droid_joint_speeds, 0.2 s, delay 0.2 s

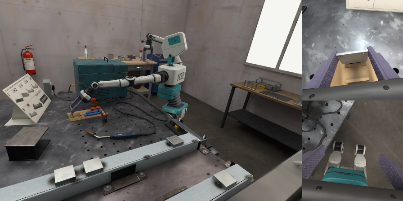R joints 152 3 -115 67 -27 102 -124, 373 -4 382, 0 0 -100, 0 -100 0, 128. L joints 79 66 -71 10 68 -43 -164, 407 952 75, 27 67 -69, 92 -38 -1, 70. Torso joints 307. Base. Camera -735 1643 719, 48 -79 -39, -83 -55 10

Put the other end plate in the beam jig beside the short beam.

[-0.01, 0.01, 0.00, 0.00, 0.00, 0.00, -0.01, 0.00, 0.18, 0.43, -0.07, 0.94, -0.36, -0.43, 0.51, 0.58, 0.000, 0.000, 0.000, 0.00]
